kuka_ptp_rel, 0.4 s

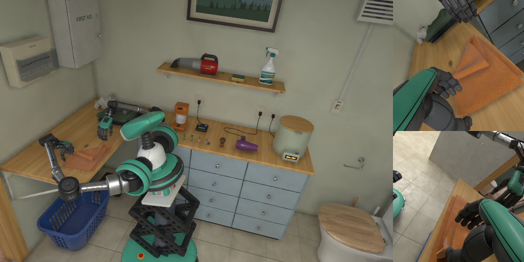R joints 109 58 -70 106 123 -83 -39, 458 -134 997, 0 1 -100, -4 100 1, 50, tips 15 14 124, 21 79 125, 4 80 125, -12 80 122, -28 81 110. L joints 105 43 -71 82 115 -79 -43, 577 116 967, 1 -5 -100, -11 99 -5, 50, tips 15 -14 124, 21 -79 125, 4 -80 125, -13 -80 122, -28 -82 109. Torso joints 138. Base. Camera -458 1136 2011, 20 -83 -52, -95 -30 10

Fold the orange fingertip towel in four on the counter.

R: PTP_REL {A1 0.21, A2 0.44, A3 0.22, A4 0.85, A5 0.12, A6 0.10, A7 0.44}
R: GRIP(50.3)
L: PTP_REL {A1 0.12, A2 0.63, A3 0.16, A4 1.14, A5 0.03, A6 0.14, A7 0.52}
L: GRIP(50.3)
SET_base({forward 45.3, left 3.9, turn_left 0.11})
